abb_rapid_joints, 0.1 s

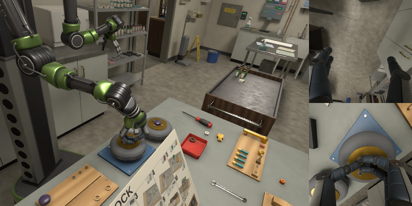R joints 4 14 73 23 -55 142, 610 -221 76, -2 0 -100, -90 -44 2, 0, tips 0 -9 128, 12 10 131, -12 5 128. L joints 63 -8 118 -43 -111 -86, 166 550 193, 4 13 -99, -98 17 -1, 126, tips 0 75 145, 12 -74 147, -12 -74 147. Torso joints 845. Base. Camera 781 -837 648, -14 85 -50, 97 23 12
T_ROB_R: MoveAbsJ [3.8,14.5,73.1,22.9,-54.9,142.4], vmax, fine, tool0;
T_ROB_R: g_MoveTo 0.0;
T_ROB_R: Set_thumb [0.0,-8.5,128.4];
T_ROB_R: Set_index [11.5,9.6,131.0];
T_ROB_R: Set_middle [-11.5,4.6,128.4];
T_ROB_L: MoveAbsJ [63.0,-7.6,118.4,-42.7,-110.5,-85.7], vmax, fine, tool0;
T_ROB_L: g_MoveTo 126.1;
T_ROB_L: Set_thumb [0.0,75.2,145.4];
T_ROB_L: Set_index [11.5,-74.1,146.5];
T_ROB_L: Set_middle [-11.5,-74.1,146.5];
Set_torso [844.8];
Set_base [0.0,0.0,0.0];

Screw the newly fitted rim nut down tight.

T_ROB_R: MoveAbsJ [1.3,13.0,74.8,8.8,-48.6,166.5], vmax, fine, tool0;
T_ROB_R: Set_thumb [0.0,-4.3,126.1];
T_ROB_R: Set_index [11.5,3.1,127.3];
T_ROB_R: Set_middle [-11.5,5.0,128.5];
Set_base [0.1,0.1,0.0];
